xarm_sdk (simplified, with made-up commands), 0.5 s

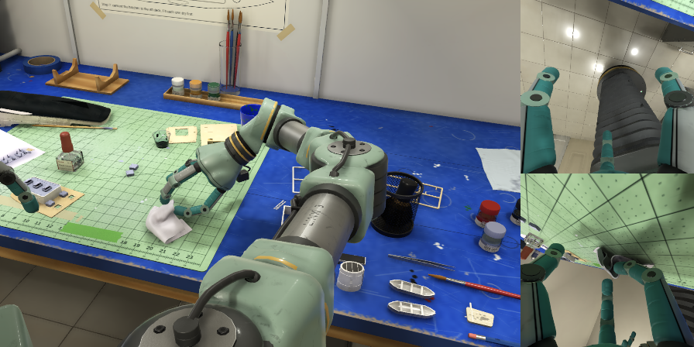R 586 -394 43, 26 73 -64, -94 33 -1, 60, tips 0 -75 147, 17 10 146, -17 10 147. L 447 -75 208, 0 0 -100, 0 -100 0, 142, tips 0 82 147, 71 -41 147, -71 -41 147. Camera -118 -158 584, 72 -43 -55, -50 -87 4
right.set_servo_cartesian([585.9, -394.2, 42.8, -179.3, 50.4, -108.8])
right.set_gripper_position(358)
right.move_thumb(0.0, -75.0, 146.7)
right.move_index(16.8, 10.0, 146.1)
right.move_middle(-16.6, 9.7, 146.5)
left.set_servo_cartesian([446.7, -75.1, 207.8, -180.0, 0.1, 0.2])
left.set_gripper_position(850)
left.move_thumb(0.0, 82.0, 146.6)
left.move_index(71.1, -41.0, 146.5)
left.move_middle(-71.1, -41.0, 146.5)

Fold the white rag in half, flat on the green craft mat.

right.set_servo_cartesian([585.9, -394.1, 42.8, -179.4, 50.4, -108.8])
right.set_gripper_position(169)
right.move_index(-2.0, -1.2, 138.6)
right.move_middle(2.3, -1.6, 138.3)
left.set_servo_cartesian([446.7, -75.0, 207.8, -180.0, 0.0, 0.1])
